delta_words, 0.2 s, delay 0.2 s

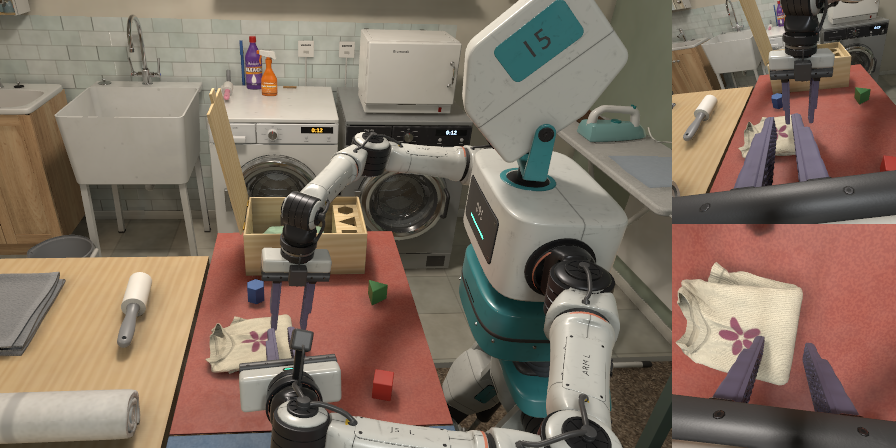R -73 709 823, -11 99 -2, 98 11 17, 48. L -67 569 624, -17 31 94, 98 0 18, 20. Base. Camera 773, 2 50 87, 100 -3 0

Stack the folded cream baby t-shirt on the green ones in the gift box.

R left 1 down 10 tipaway 0 L right 0
